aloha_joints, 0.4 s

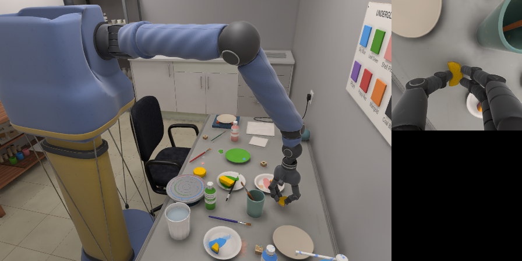R joints 73 115 -130 87 -35 10 -3, 30 -963 786, 0 1 -100, 38 93 1, 16, tips 0 -21 177, 15 18 178, -15 18 179. Torso joints 840. Base. Camera -873 -891 1605, 82 30 -48, 33 -94 -4
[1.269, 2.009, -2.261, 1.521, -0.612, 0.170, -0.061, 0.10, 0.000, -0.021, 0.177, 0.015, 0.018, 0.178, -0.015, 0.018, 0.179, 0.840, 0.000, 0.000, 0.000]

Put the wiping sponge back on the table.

[1.306, 1.968, -2.359, 1.482, -0.547, 0.174, -0.043, 0.01, 0.000, -0.018, 0.177, 0.015, 0.015, 0.178, -0.015, 0.016, 0.177, 0.840, 0.000, 0.000, -0.001]
